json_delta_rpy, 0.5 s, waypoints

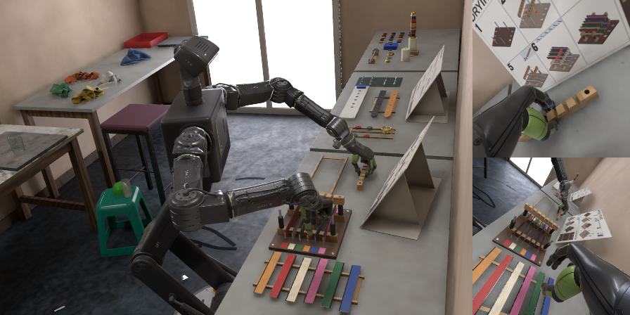R 402 -341 191, -1 0 -100, 35 94 0, 35, tips 15 21 125, 23 72 126, 6 72 125, -10 40 66, -21 39 60. L 604 246 25, 1 1 -100, -97 23 0, 13, tips 15 -33 124, 24 -61 125, 6 -61 124, -10 -41 57, -22 -40 52. Base. Camera 430 -1547 1051, -16 88 -45, 98 12 -13

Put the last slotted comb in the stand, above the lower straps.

{"right": {"position": {"x": -0.3, "y": 0.0, "z": 0.2}, "thumb": {"thumb_x": 0.2, "thumb_y": 0.2, "thumb_z": -0.4}, "index": {"index_x": 0.0, "index_y": -0.1, "index_z": 0.0}, "middle": {"middle_x": 0.0, "middle_y": 0.0, "middle_z": 0.3}, "ring": {"ring_x": 0.0, "ring_y": 0.0, "ring_z": 0.1}, "little": {"little_x": 0.6, "little_y": -0.1, "little_z": -0.7}}, "left": {"position": {"x": -19.3, "y": -31.5, "z": 83.7}, "rotation": {"roll": 0.0, "pitch": -0.2, "yaw": -7.3}, "grip": 0.00, "thumb": {"thumb_x": 3.0, "thumb_y": -22.8, "thumb_z": -9.1}, "index": {"index_x": -1.9, "index_y": 13.0, "index_z": -5.1}, "middle": {"middle_x": 0.1, "middle_y": 11.1, "middle_z": -5.0}, "ring": {"ring_x": 0.0, "ring_y": -2.3, "ring_z": -1.5}, "little": {"little_x": 0.2, "little_y": -0.6, "little_z": -0.3}}, "base": {"forward": 0.1, "left": -0.1, "turn_left": 0.0}}
